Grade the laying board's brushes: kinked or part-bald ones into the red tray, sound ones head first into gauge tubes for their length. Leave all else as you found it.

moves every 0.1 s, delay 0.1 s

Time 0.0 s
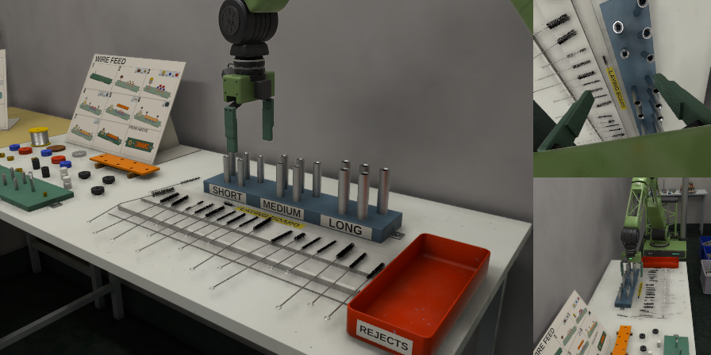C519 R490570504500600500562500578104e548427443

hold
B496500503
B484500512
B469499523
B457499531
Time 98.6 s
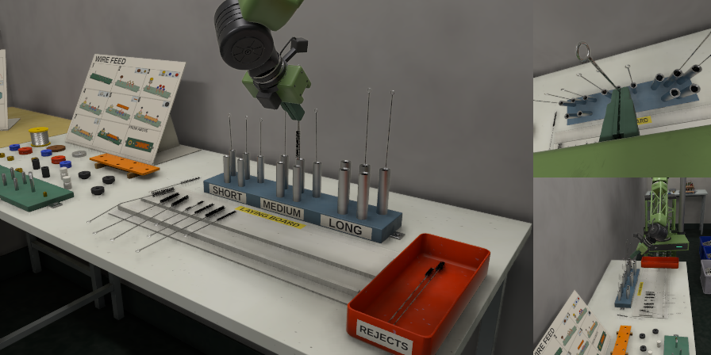C519 R516555495542571557580500440000e557431409

R500507500
R500513500
R500519500
R500525500
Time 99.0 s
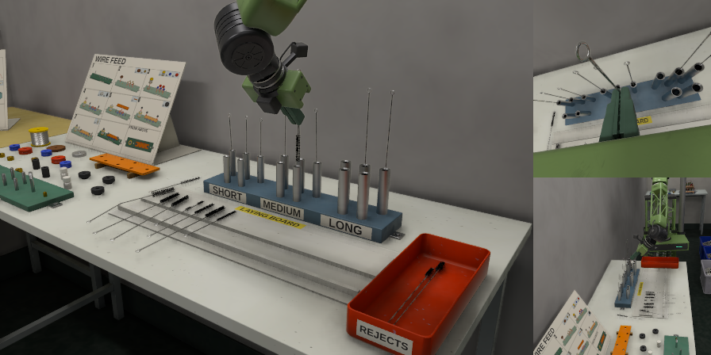C519 R516558495542571557580500440000e556432410

R500529500
R499531500
R500529500
R500522500
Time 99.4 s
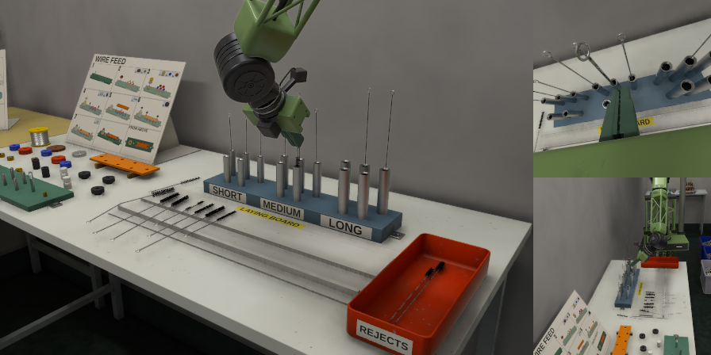C519 R516570495542571557580500440000e551438414

R500514500500500500510
R500507500500500500508
R500502500
hold
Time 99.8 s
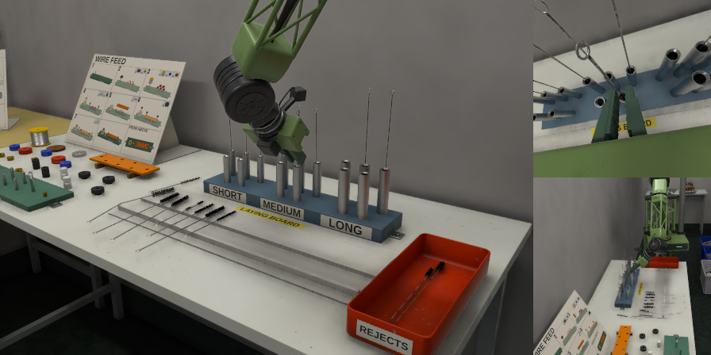C519 R516577495542570557580500440014e547442416

hold
hold
hold
R498499498
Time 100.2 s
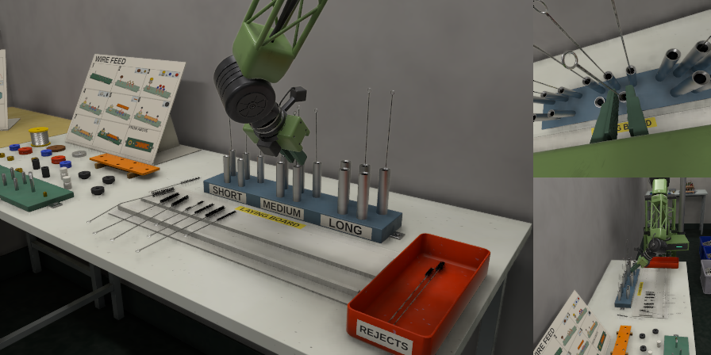C519 R516577495542571557580500440014e547442416

R496498495499499499500
R491498490496494495500
R486499487493488490500
R481501485489480484500
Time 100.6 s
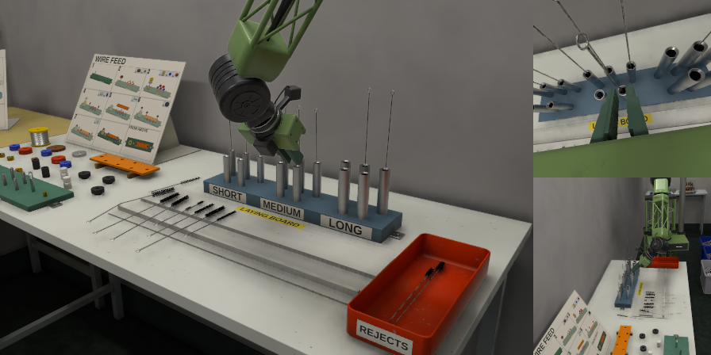C519 R513576492542571557584493446014e547442415

R480502485485474479500
R480504487483472477500
R481505489483472477500
R481507490484472478500
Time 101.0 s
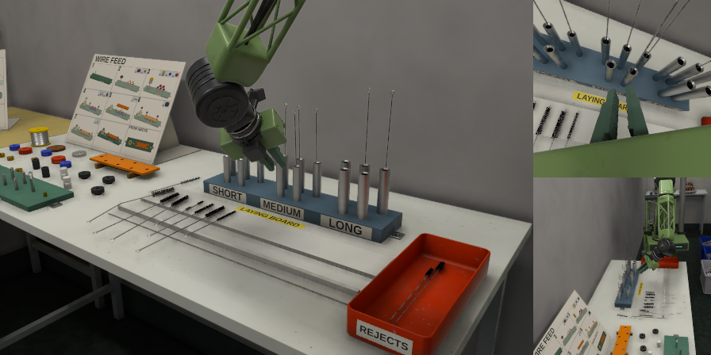C519 R504577486542571557590458486014e541444411

R481507489484472478500
R481507490484471477500
R482508491483471477500
R482509491483472477500
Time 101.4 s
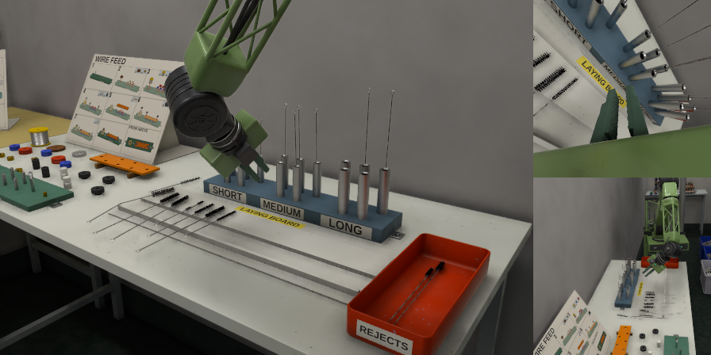C519 R496580482542571557566433535014e536448408

R481509492484472477500
R481509492484471477500
R482509492484472477500
R482510492484472477500
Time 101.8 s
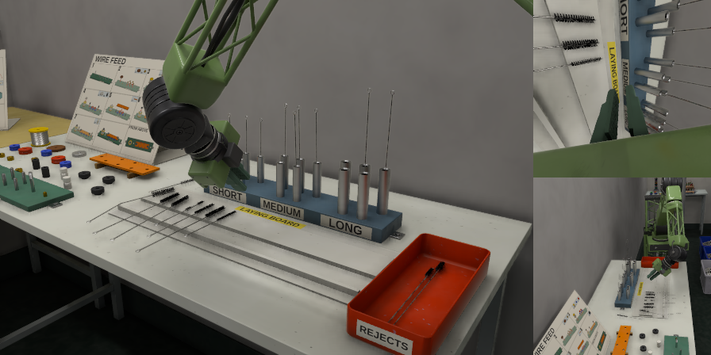C519 R488584478542571556519432571014e530453407

R482511493483472478500
R482511493483472478500
R482512493484471477500
R482512493484471477500
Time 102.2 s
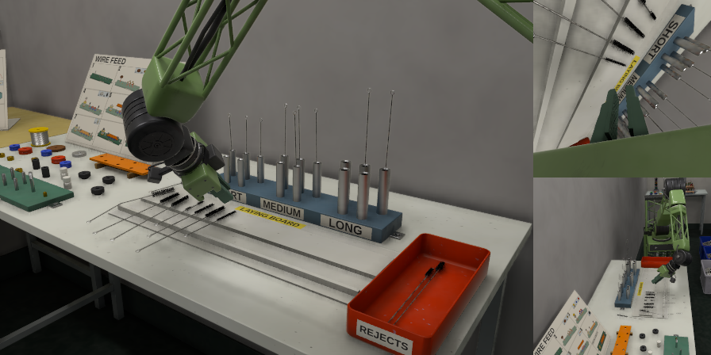C519 R480589475542571556465456583014e524458405

R484513494484472478500
R486513496485474479500
R490510497488480484500
R495508498493487490500
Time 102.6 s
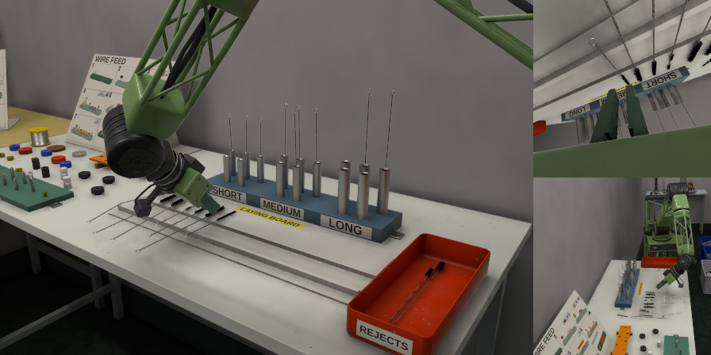C519 R473594473543571556426492567014e518465404

R498504499497494496500
R499501500499498499500
hold
hold
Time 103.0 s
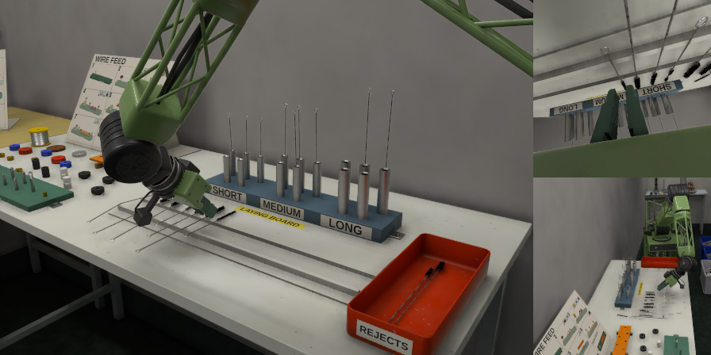C519 R472596473542571556420500560014e517467404

R500506500500501500500
R500512500
R500517501
R500516500
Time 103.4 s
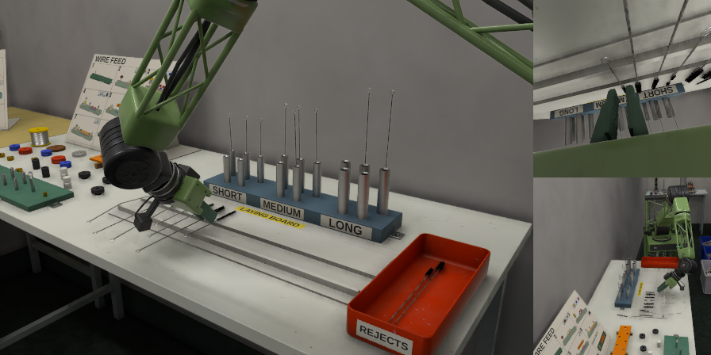C519 R472599473543571556421500561014e516468405

R500512500
R500505500500501500486
hold
R500500500500500500500
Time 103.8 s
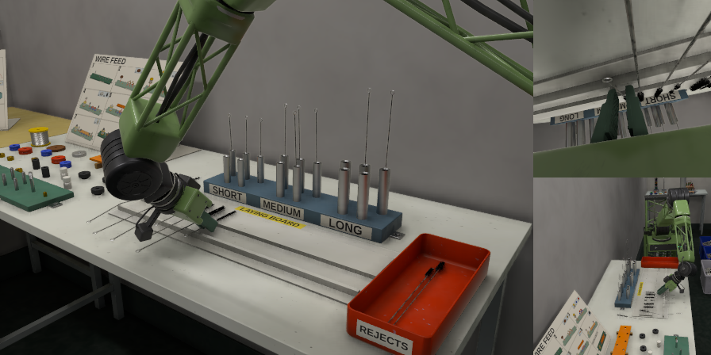C519 R472603473543571555421500562010e514472406

R500500500
hold
hold
R500499500
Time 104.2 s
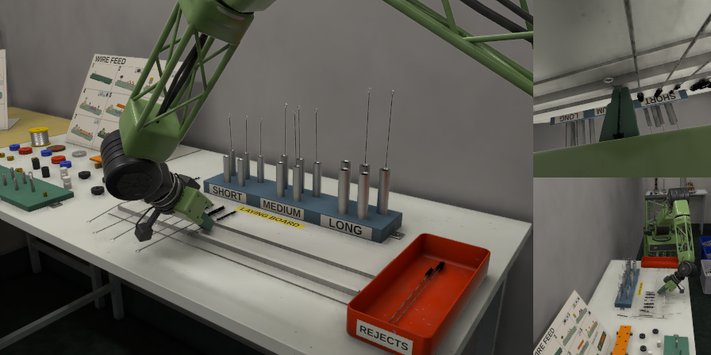C519 R472604473543571555421500561000e514472406

R500496500
R500492501501501501500
R501485504503506505500
R502480508507512510500
